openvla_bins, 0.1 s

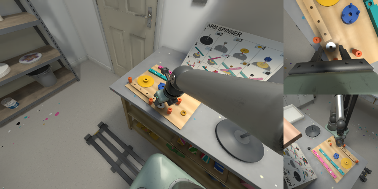R 102 36 531, -12 38 92, 92 -30 25, 56. Base. Camera 492, 0 -62 -78

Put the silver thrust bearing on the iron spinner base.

128 131 132 128 128 128 129 128 128 128
